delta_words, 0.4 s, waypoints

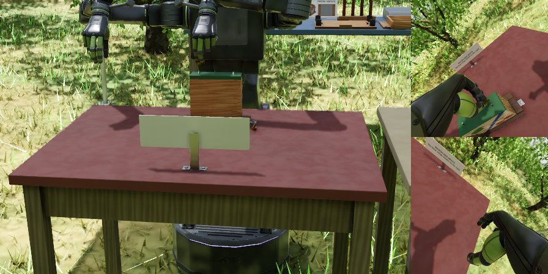R -359 395 2006, 0 100 0, -16 0 -99, 69, tips 15 5 124, 23 89 126, 6 89 125, -10 40 66, -21 39 60. L -25 395 1954, -1 100 2, 18 -2 98, 0, tips 15 -39 124, 22 -50 124, 7 -54 125, -10 -42 56, -22 -41 51. Base. Camera 616, -1 32 95, 100 2 0

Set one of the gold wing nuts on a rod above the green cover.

R up 1 near 1 ccw 1 open 1t500500500i500500500m500500500r500500499l501500500 L left 5 down 3 away 6 tipaway 1 ccw 1t501485495i500506498m498508496r500499499l500499499 B501500500
